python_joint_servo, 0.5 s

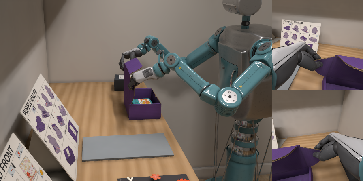R joints 46 24 -12 101 32 -76 63, 642 -213 189, 33 62 -71, 89 -46 0, 0, tips 14 40 124, 22 50 125, 4 55 125. L joints 60 28 -42 102 28 -72 91, 641 105 190, 33 -63 -71, -88 -47 0, 0, tips 14 -38 124, 22 -49 125, 4 -53 126. Torso joints 274. Base. Camera 826 1451 627, -14 -94 -32, -99 14 2
right.servo_j([0.812, 0.425, -0.210, 1.769, 0.557, -1.330, 1.101])
right.gripper.move(0.000)
right.move_thumb(0.014, 0.040, 0.124)
right.move_index(0.022, 0.050, 0.125)
right.move_middle(0.004, 0.055, 0.125)
left.servo_j([1.044, 0.494, -0.736, 1.780, 0.490, -1.249, 1.591])
left.gripper.move(0.000)
left.move_thumb(0.014, -0.038, 0.124)
left.move_index(0.022, -0.049, 0.125)
left.move_middle(0.004, -0.053, 0.126)
torso.move(0.274)
base.move(0.000, 0.000, 0.000)

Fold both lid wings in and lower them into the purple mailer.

right.servo_j([0.754, 0.349, -0.265, 1.942, 0.240, -1.475, 1.376])
right.move_thumb(0.020, 0.069, 0.110)
right.move_index(0.019, 0.032, 0.115)
right.move_middle(0.005, 0.044, 0.119)
left.servo_j([1.026, 0.398, -0.791, 1.887, 0.215, -1.517, 1.855])
left.move_thumb(0.019, -0.068, 0.109)
left.move_index(0.019, -0.028, 0.114)
left.move_middle(0.005, -0.042, 0.119)
